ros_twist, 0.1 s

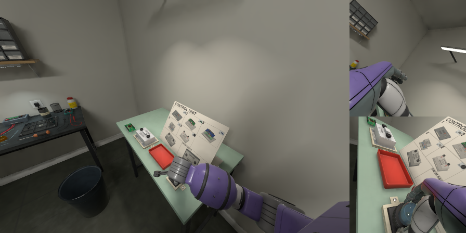R 473 -162 37, 0 1 -100, 91 -41 0, 50, tips 14 14 124, 24 78 125, 7 79 125, -10 40 65. L 479 310 409, 36 -92 -13, -89 -31 -34, 96, tips 15 12 123, 21 -106 124, 4 -106 125, -13 -107 122. Base. Head -20 30. Camera 140 -31 585, 81 -30 -50, -34 -94 0

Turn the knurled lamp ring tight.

right_twist: {linear: {x: -0.003, y: -0.001, z: -0.004}, angular: {x: -0.02, y: 0.01, z: -0.87}}
right_gripper: {position: 0.032}
right_thumb: {thumb_x: 0.001, thumb_y: 0.029, thumb_z: -0.010}
right_index: {index_x: -0.001, index_y: -0.012, index_z: -0.001}
right_middle: {middle_x: -0.004, middle_y: -0.016, middle_z: -0.002}
right_ring: {ring_x: 0.000, ring_y: 0.000, ring_z: 0.000}
left_twist: {linear: {x: 0.000, y: 0.000, z: 0.000}, angular: {x: 0.00, y: 0.00, z: 0.00}}
left_gripper: {position: 0.096}
left_thumb: {thumb_x: 0.000, thumb_y: 0.000, thumb_z: 0.000}
left_index: {index_x: 0.000, index_y: 0.000, index_z: 0.000}
left_middle: {middle_x: 0.000, middle_y: 0.000, middle_z: 0.000}
left_ring: {ring_x: 0.000, ring_y: 0.000, ring_z: 0.000}
cmd_vel: {linear: {x: 0.000, y: 0.000}, angular: {z: 0.00}}
head: {pan: 0.00, tilt: 0.00}
